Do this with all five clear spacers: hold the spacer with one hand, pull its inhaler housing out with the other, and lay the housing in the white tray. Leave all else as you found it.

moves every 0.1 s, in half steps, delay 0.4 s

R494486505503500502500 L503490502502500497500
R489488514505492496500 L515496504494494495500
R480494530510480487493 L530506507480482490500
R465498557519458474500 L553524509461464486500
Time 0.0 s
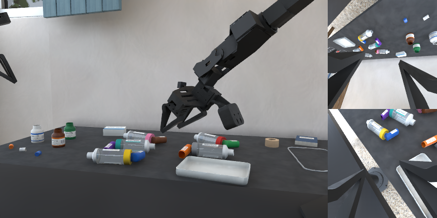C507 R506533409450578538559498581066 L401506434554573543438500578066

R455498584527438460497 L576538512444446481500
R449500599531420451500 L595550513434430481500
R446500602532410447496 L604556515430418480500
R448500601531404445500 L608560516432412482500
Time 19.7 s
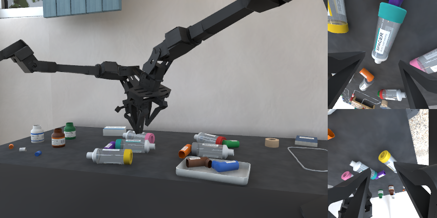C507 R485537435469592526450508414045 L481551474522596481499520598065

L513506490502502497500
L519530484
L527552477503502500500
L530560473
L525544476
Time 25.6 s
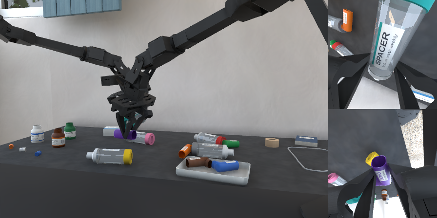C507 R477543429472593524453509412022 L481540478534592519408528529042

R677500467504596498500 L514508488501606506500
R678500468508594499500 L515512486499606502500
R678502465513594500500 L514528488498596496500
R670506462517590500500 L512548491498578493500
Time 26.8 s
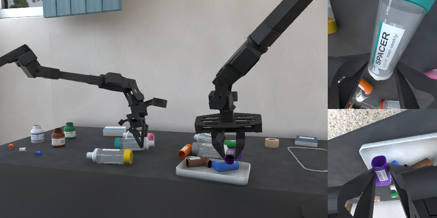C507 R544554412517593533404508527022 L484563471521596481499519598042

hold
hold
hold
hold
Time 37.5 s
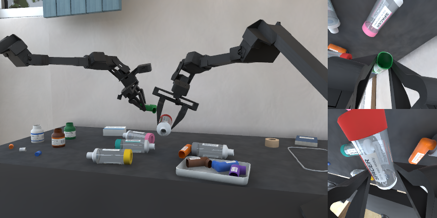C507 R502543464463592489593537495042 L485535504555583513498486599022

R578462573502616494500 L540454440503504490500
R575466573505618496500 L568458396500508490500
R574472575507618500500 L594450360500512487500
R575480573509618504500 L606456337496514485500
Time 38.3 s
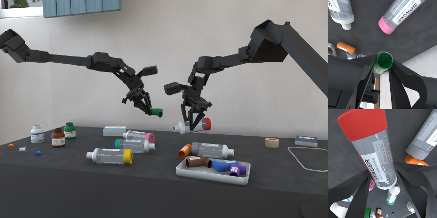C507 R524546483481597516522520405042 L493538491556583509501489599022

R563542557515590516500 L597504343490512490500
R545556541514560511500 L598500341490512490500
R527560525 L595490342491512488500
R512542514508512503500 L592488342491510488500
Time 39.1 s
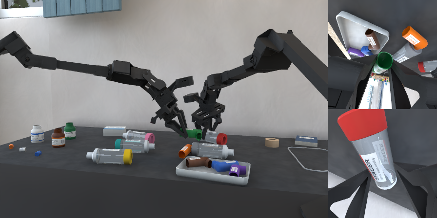C507 R542559498496593537430524433042 L521547440559580491513502599022

L519504482
L512488497500500493500
L510478500
hold
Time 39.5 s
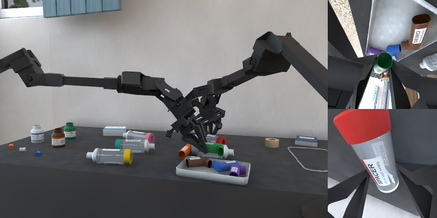C507 R542563498497593537430524433047 L531553419559579485518506598022

hold
R500478510506502502519 L513468502501500488500
R501472508 L514470505502502484500
R494442498505500504500 L508508506501502488500
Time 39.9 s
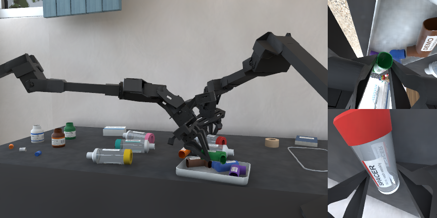C507 R542563498497593537430524433047 L532556418559579484518506598022

R488406486508500503500 L504534508500500493500
R488368466507510510500 L504528511
R484340451510526517500 L503522510500498497510
R489358442506554532500 L503504510501498496508
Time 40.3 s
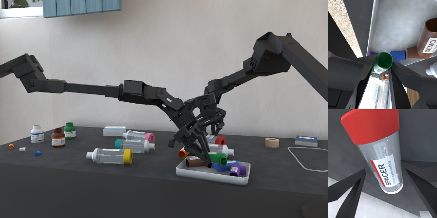C507 R543563499497593538429525434066 L532559418561578484519506598022

R495396436503580542500
R504430438499598552500 L504486505501500496500
R507448440498604553500 L504478505
R509452442495606554500 L505438506502500494500
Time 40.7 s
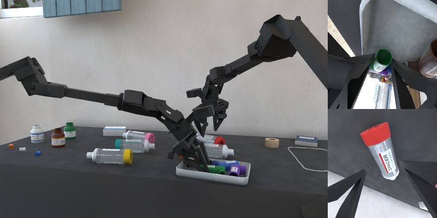C507 R542551492496593537422520441066 L532565418561577484519506598032

R512454444493608552500 L507392510502498491500
R513454445493608552500 L497354525499488494500
R513454445492608551500 L481322546498474499505
R513456445491608553500 L456324577494454508500
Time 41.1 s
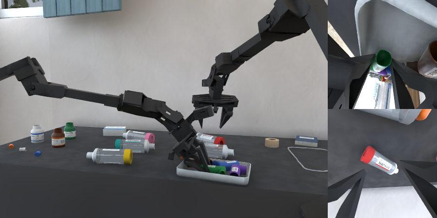C507 R543546481492593536401495491066 L532565419562576484519505598030

R512458444489608552500 L431346603492434517509
R512462444487608550500 L408364624493418520500
R513466442486608549500 L397370632496408519506
R512470444485608551500 L394374633500406513500
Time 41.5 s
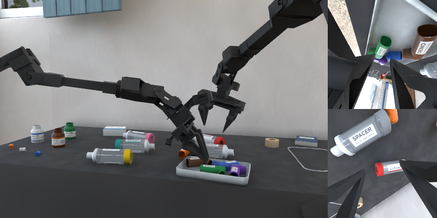C507 R544544471488593534419471552066 L530554420560579487511508599030

R511478446484604548500 L399386626504408511500
R500504460486586539500 L427432608506426505500
R491530476488562526500 L458478586508446503500
R488530493494534515500 L484496555506470499500
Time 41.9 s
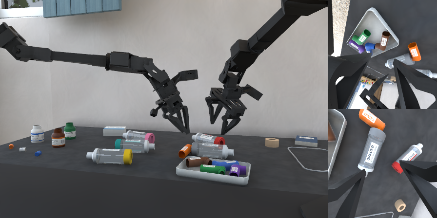C507 R545543461484593532475464590066 L515540438548587507465513593043

R486520502 L499498529
hold
hold
R492492504503500502500
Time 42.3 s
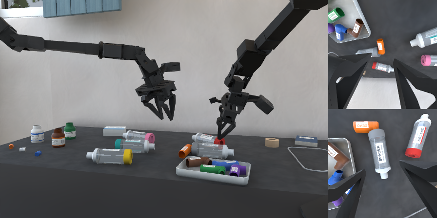C507 R546547454480593532525474593066 L504535454536590525430508571043

L508472509
hold
R493492502
R492494504
R486508515504500501500
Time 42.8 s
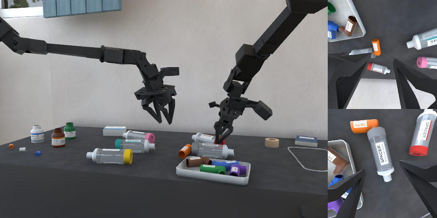C507 R545549454480593531529476593066 L503538455534590527428506569043

R481524528
R474542538506498502500
R472546544
R477536535
R483518527506498502460
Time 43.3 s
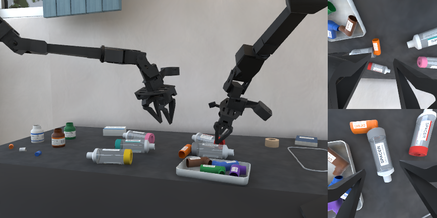C507 R545550454480593531529476592066 L504538455534590527428506569043

R486498519506498502460
R488482516507498500460 L506472505
R490450517509500502490 L508468503
R489416514508504503490 L508464499503500492500
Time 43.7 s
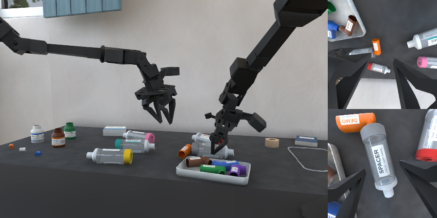C507 R542560458480593531529476592066 L504538455534590527428506569043

R471382499503520510490 L510462497
R448360479498538516500 L511462496503502492500
R428386456490552520500
R419426442484554521500
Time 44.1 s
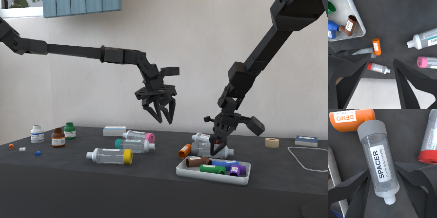C507 R542562459480593531529476593042 L503538455534590527428506569043

R437456453488542516500
R461468471496524509500
hold
R493470500505504504500
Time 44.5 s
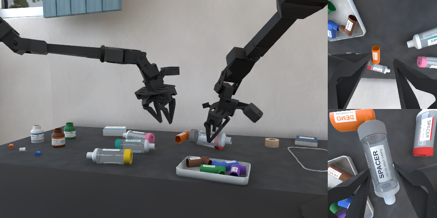C507 R538549455481594529548484586042 L504538455534590527428506569043

hold
hold
L518488499506502492500
L526514505507500490500
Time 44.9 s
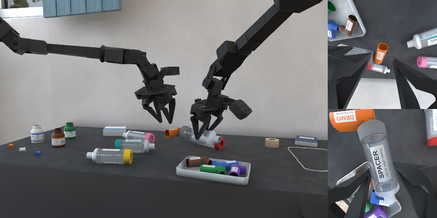C507 R530548448481595525564493576042 L504538455534590527428506569043

L535536513507498490500
L534542521506498492500
L530524520
L525500516
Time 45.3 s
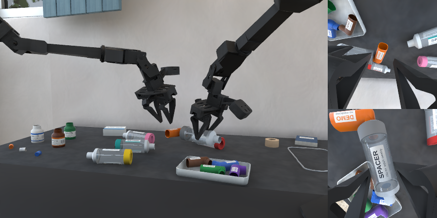C507 R530548448481595525564493576042 L504538456535590528428506569043

L518484513
hold
hold
L507470510503500492460
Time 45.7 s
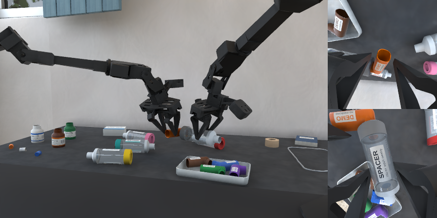C507 R530548448481595525564493576042 L508548458535589529428506569043

L507470510503500492460
L507470510503500492472
hold
R494468505 L505468514503498492500
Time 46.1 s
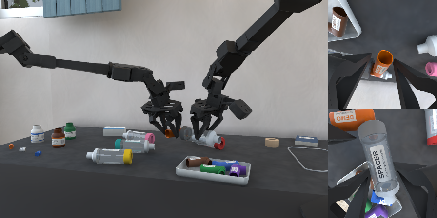C507 R530548448481595525564493576042 L509549458535589530428506569042

R506460509508504503500 L495450526503494492500
R516452515506506502500 L483434542502490491500
R528448519506508502500 L474430555497486488500
R536446522506510499500 L465432567495484486500
R544448525 L465448571501482496500
R545452526 L465462571508482509500
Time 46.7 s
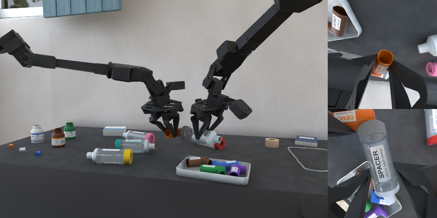C507 R530547448481595524565493576042 L509549458536588530428506569022

R548452526 L465462571515482516500
R547454525506512499500 L468462566516484515500
R528450523 L483446547508490499500
R504448515 L497432525499496482500
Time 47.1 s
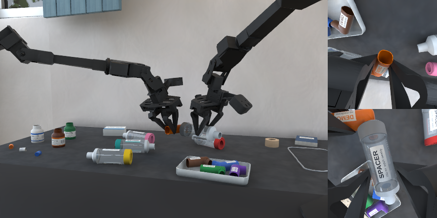C507 R530544448481595524564494576042 L508546457538588527427510568022

L502432517495498476500
hold
hold
hold
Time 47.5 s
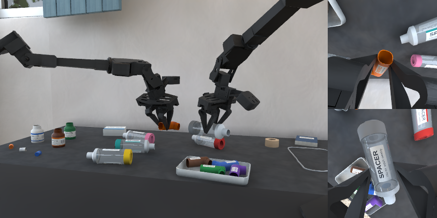C507 R537543449484596523568493573042 L503545466527590535422500563022

R504476525512490501500
R511494538517474498500 L507442500
R524514555525452493500 L518452476504502491500
R533538567527440490500 L533462445504504491500
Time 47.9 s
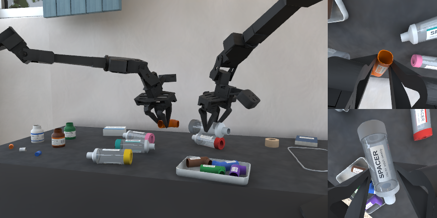C507 R537542449484596523568493573042 L503543467532589532422506562022

R533556559524446491500 L553476405504506491500
R527570545520460493500 L572488369504510491500
R515572526514478495500 L579498347504512491500
R508568513508490499500 L580500342503512492500
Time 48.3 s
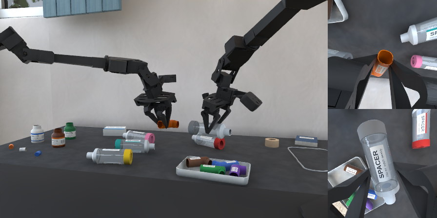C507 R538544453483595527552486584042 L502544467532589532421506561022

R504546508 L575496349503510490500
R502524507504500501510 L570496362503508490500
R502506507504500501505 L555510396503506490500
L540520430
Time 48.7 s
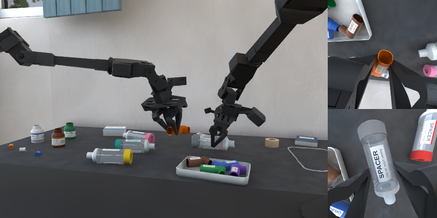C507 R542556459481593531531476592042 L511546448534589531424507564022

R502494507502500501500 L525516466503502492500
L517502490
hold
hold
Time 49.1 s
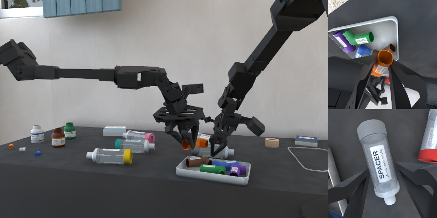C507 R542562459480593532530475592047 L521551427537588530427508568022

hold
R503488510504500501519 L510492503498500493500
R504484508 L510512507
R506462502504502501500 L508526509
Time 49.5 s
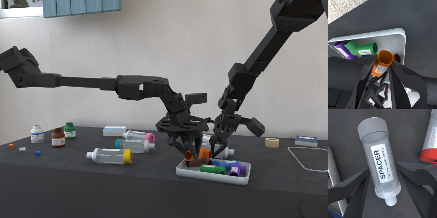C507 R542563459480593531530476592048 L522556424538588530427507568022

R512434494506502502500 L506532512
R523396482507504500500 L503520512
R536364479510508500500 L504506511501496496510
R554352481511512496500 L506492509501498496507
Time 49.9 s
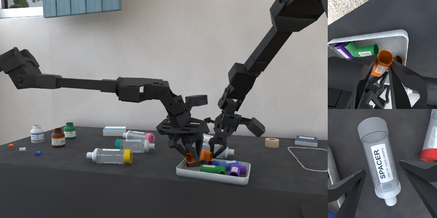C507 R542563459480593531529476592066 L522559424539587529428509569022

R568352486509518492500 L506486509501498496500
R569372494510518490500 L507484508
R560396500510516490500 L507476508
R540420507 L508436509500498490500
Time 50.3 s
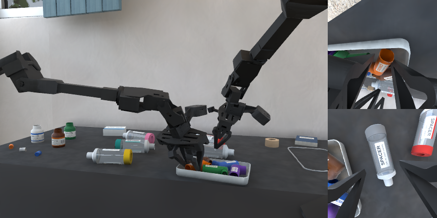C507 R545551455481593531531475592066 L522565424539588529428509568032

R522442511510506497500 L508390513500500487504
L496352529498496489500
R505462514 L479326554497492488512
L456338589491486488500
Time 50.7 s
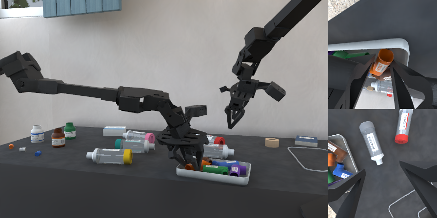C507 R555536452490594533537473589066 L522565424538588529428509568029

L435368621487480488510
L422392642483476490500
L416402647483474490510
L412408639483476490500
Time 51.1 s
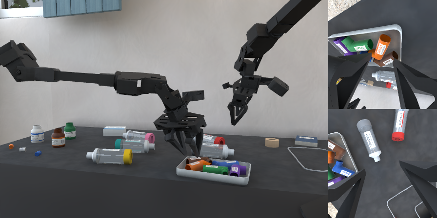C507 R557534452492594533537472589066 L520552427539588528427511567043

L414410623484478491504
L429414602487482490500
L446420579492484491500
L469432549
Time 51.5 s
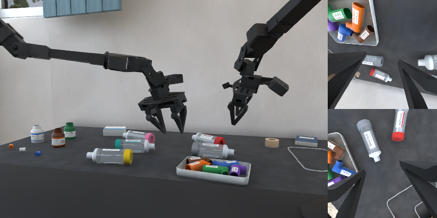C507 R557534452492594533537472589066 L507543447535590524419517556063

L488440523500496490500
hold
hold
hold
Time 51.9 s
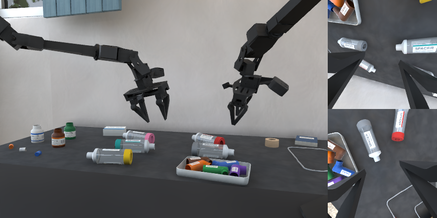C507 R557534452492594533537472589066 L495537464533592520413521545066

hold
hold
hold
hold
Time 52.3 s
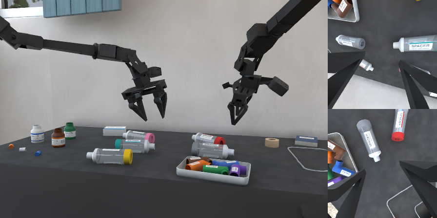C507 R557534452492594533537472589066 L494537465533592519413522544066

hold
hold
hold
hold
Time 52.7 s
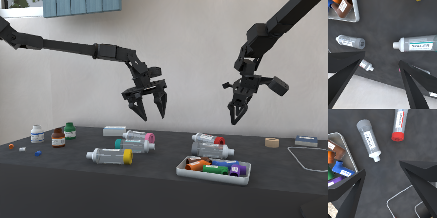C507 R557534452492594533537472588066 L494537465533592519413522544066

hold
hold
hold
hold
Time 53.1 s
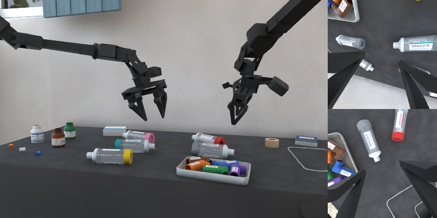C507 R557534452492594533537472588066 L494537465533592519413522544066

done
